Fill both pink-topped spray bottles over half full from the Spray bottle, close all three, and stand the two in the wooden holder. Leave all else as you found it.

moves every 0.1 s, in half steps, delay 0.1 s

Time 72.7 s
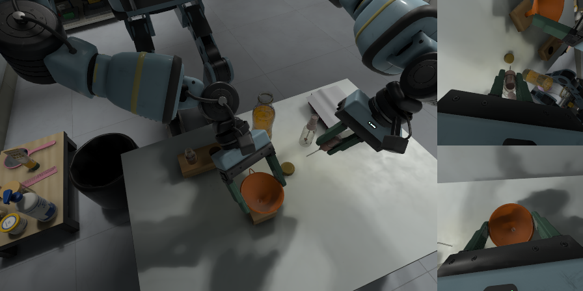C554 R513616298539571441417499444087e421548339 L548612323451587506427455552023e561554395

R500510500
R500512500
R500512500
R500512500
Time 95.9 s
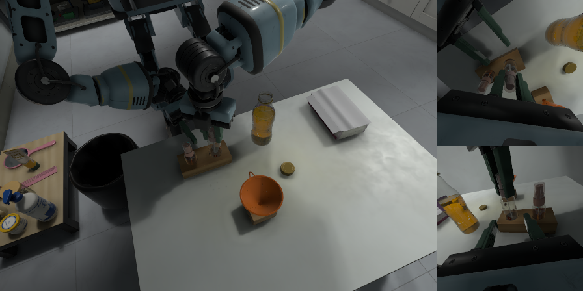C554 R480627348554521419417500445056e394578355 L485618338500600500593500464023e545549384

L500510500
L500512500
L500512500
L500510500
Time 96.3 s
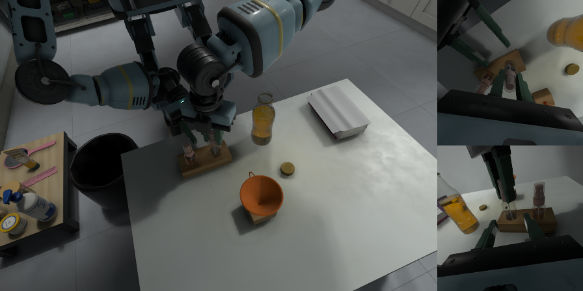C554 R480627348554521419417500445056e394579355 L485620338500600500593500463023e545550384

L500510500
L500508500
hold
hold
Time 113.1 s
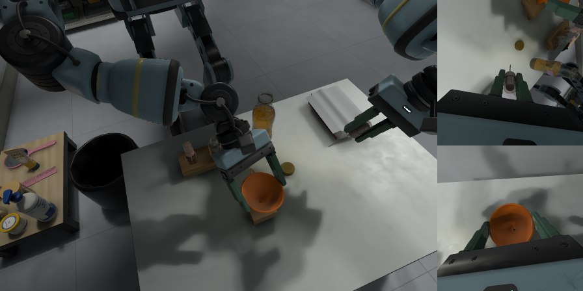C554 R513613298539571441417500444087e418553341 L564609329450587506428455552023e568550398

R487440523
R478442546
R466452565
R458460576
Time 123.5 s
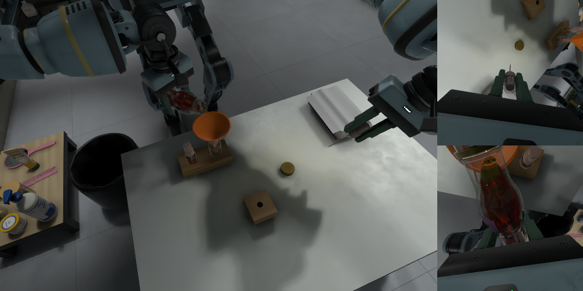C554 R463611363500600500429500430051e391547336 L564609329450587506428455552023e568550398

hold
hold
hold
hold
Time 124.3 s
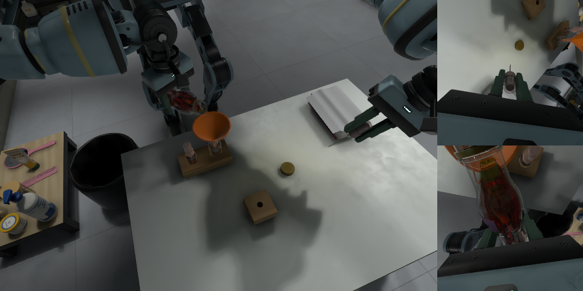C554 R462610363496600503428499430051e392546335 L564609329450587506428455552023e568550398

R498490503508500509500
R497492500507500508500
R499494502506500505500
R499496502503500502500
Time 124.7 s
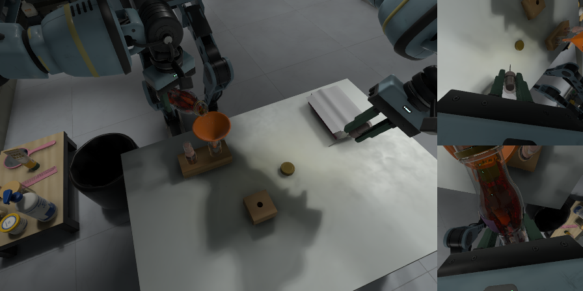C554 R462609364490599509428499430051e394546335 L564609329450587506428455552023e568550398

hold
hold
R500498500502500501500
hold
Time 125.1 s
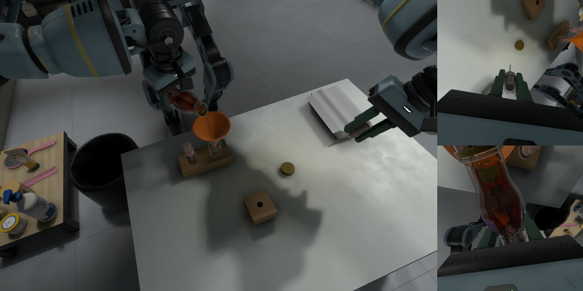C554 R462609364489599510428499430051e394546335 L564609329450587506428455552023e568550398

R500496500
hold
hold
hold
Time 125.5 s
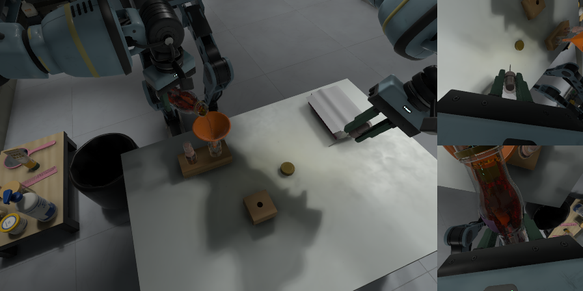C554 R462608364489599510428499430051e394546335 L564609329450587506428455552023e568550398

R500498500502500501500
hold
hold
hold
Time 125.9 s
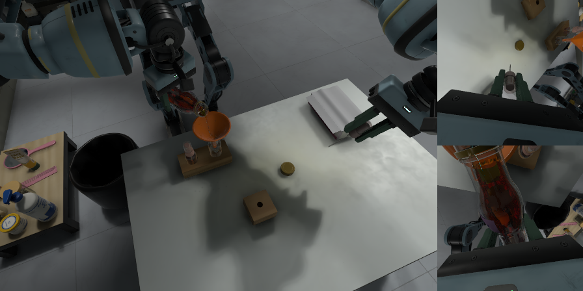C554 R462608364489599511428499430051e395546335 L564609329450587506428455552023e568550398

hold
hold
R500496500502500501500
hold
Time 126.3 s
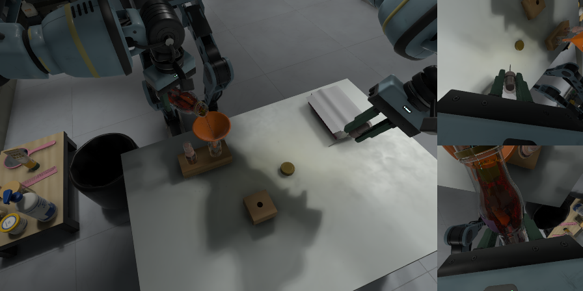C554 R462608364488599511428499430051e395546335 L564609329450587506428455552023e568550398

hold
hold
hold
R499498502500500503500
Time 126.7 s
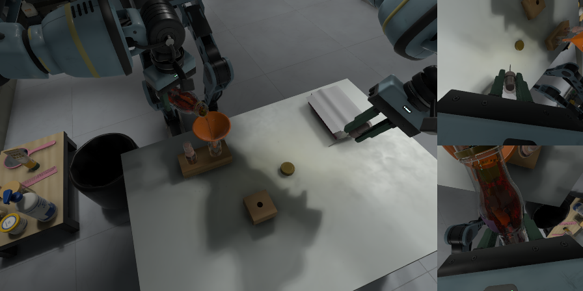C554 R462608364488599511428499430051e395545335 L564609329450587506428455552023e568550398

hold
hold
hold
R502496501
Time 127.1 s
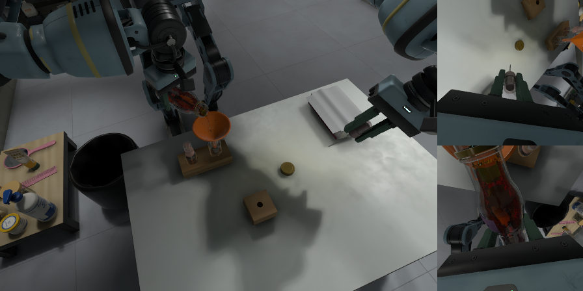C554 R462608364487598512428499430051e395545335 L564609329450587506428455552023e568550398

hold
R500498500502500501500
hold
R500498500
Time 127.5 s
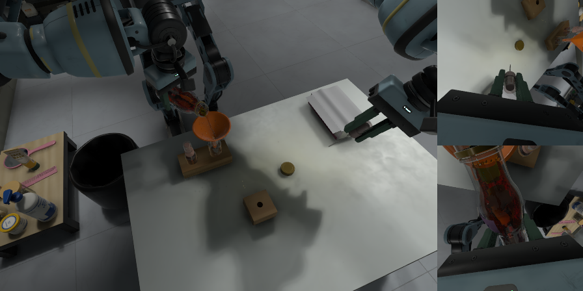C554 R462608364486598512428499430051e396545335 L564609329450587506428455552023e568550398

hold
R500496500
R500496500502500501500
hold
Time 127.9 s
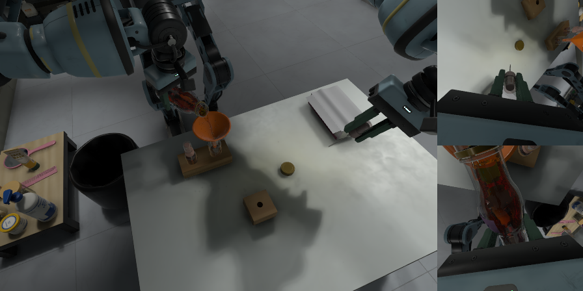C554 R462608364486598513428499430051e396545335 L564609329450587506428455552023e568550398

hold
R500498500
hold
R500502500498500496500
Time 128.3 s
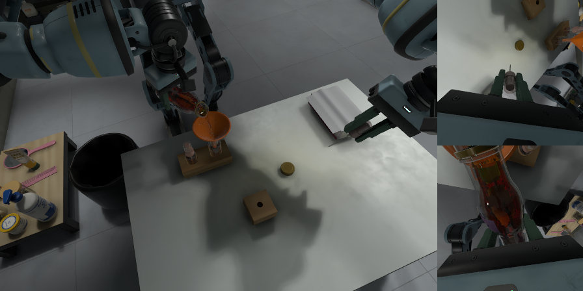C554 R462607364486598513428499430051e396545335 L564609329450587506428455552023e568550398

R501506498495500494500
R501506498492500494500
R502504497492500494500
R501502498
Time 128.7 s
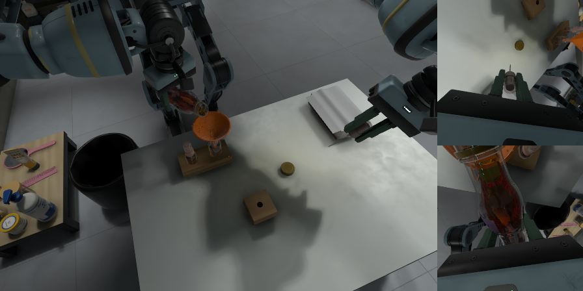C554 R462609364490599508428499430051e394546335 L564609329450587506428455552023e568550398

R500500500497500498500
R501500498
hold
hold
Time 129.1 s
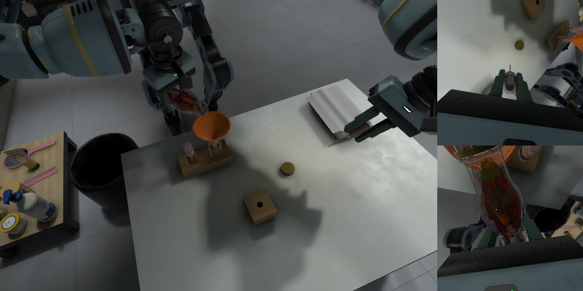C554 R462609364491599507428499430051e394546335 L564609329450587506428455552023e568550398

hold
hold
hold
hold
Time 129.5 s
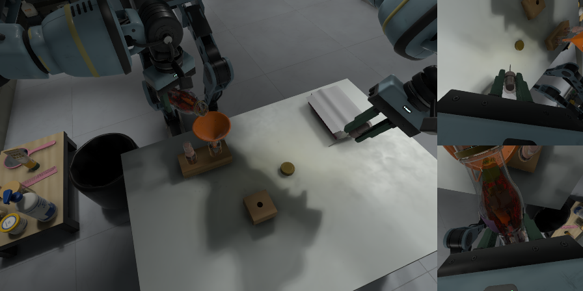C554 R462609364491599507428499430051e394546335 L564609329450587506428455552023e568550398

hold
hold
hold
hold
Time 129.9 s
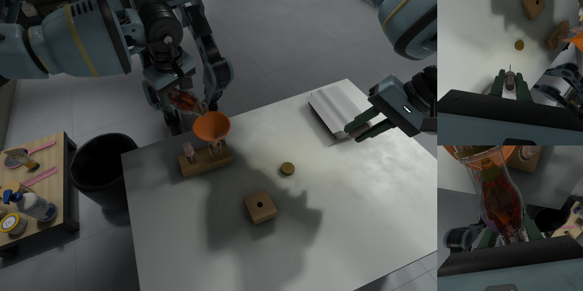C554 R462609364491599507428499430051e394546335 L564609329450587506428455552023e568550398

hold
R501502498496500495500
R506506502492500487500
R522500514483500479500
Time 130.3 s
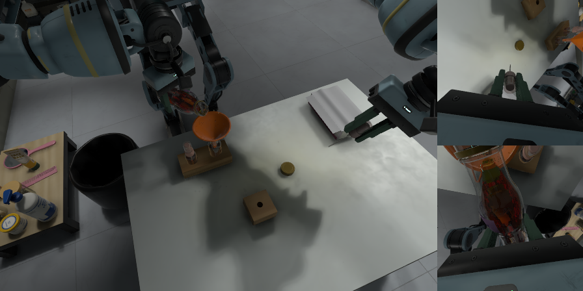C554 R463610364496600504428500430051e392547335 L564609329450587506428455552023e568550398

R542492524474500475500
R568484529471500473500
R587482528469500471500
R598484514466500469500
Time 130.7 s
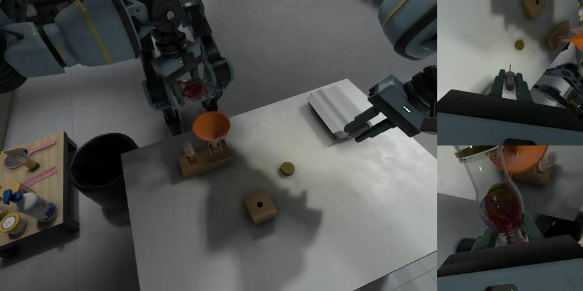C554 R476608369516597484428500430051e402550337 L564609329450587506428455552023e568550398

R601490496467500467500
R601500479467500467500
R598510467466502469500
R593520457466502469500
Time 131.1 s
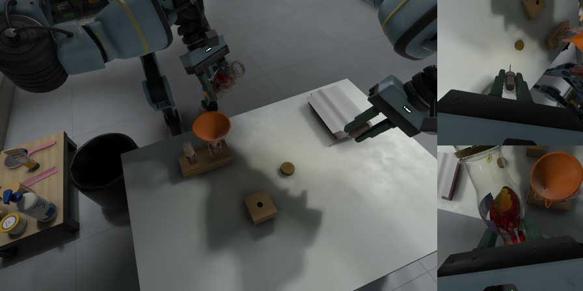C554 R498608366538583460428500431051e417554341 L564609329450587506428455552023e568550398

R586526450467500467500
R578534447466500469500e530526523
R570542448467500470500
R558552454469500471500
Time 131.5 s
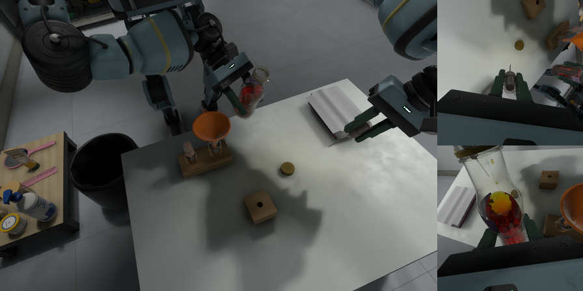C554 R516615356556560443428501431051e424560346 L564609329450587506428455552023e568550398

R543556460471500473500
R527550475476500479500
R510542487484500485500
R502532494490500493500
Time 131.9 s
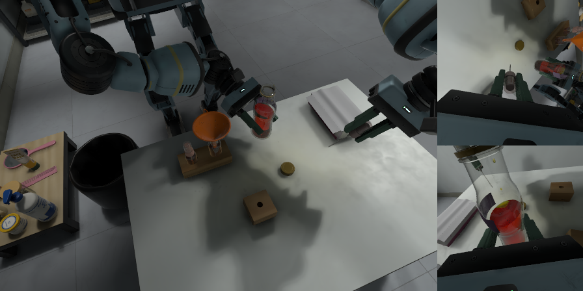C554 R524625351564539434428501431051e427569354 L564609329450587506428455552023e568550398

R498524496
R498512499
hold
R498500499
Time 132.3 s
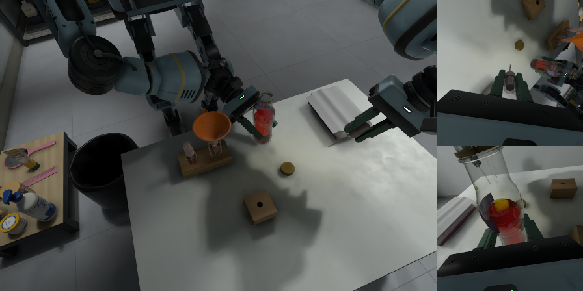C554 R523628350564538433428500431051e427571356 L564609329450587506428455552023e568550398

hold
hold
hold
hold
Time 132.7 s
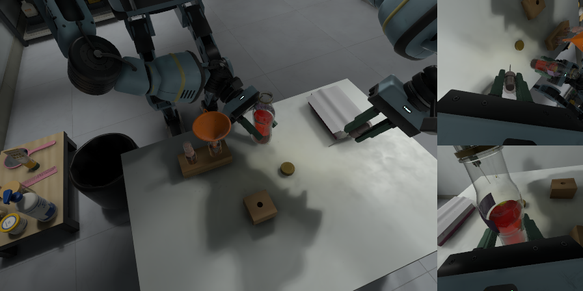C554 R523628350564538433428500431051e427571356 L564609329450587506428455552023e568550398

hold
hold
R500500500500500500540
R500500500500500500540
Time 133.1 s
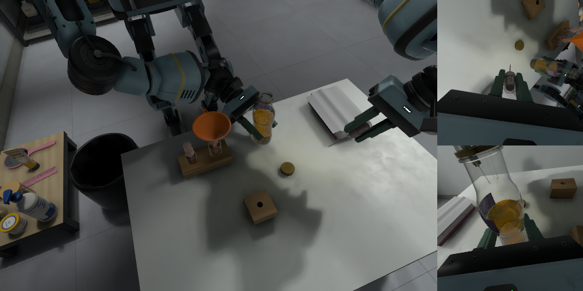C554 R523628350564538433428500431059e427571356 L564609329450587506428455552023e568550398

R500502500500500500540
R500502500500500500530
hold
hold
